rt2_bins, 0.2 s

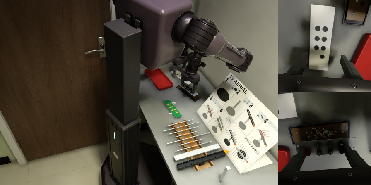R 369 -19 68, 0 -1 -100, -5 -100 1, 85. L 467 148 54, 0 1 -100, -100 3 0, 72. Base. Camera -591 -681 1025, 48 56 -67, 78 -63 3

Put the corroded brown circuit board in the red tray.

0 100 111 137 127 128 122 65 113 97 129 128 128 128 129 128 128 128
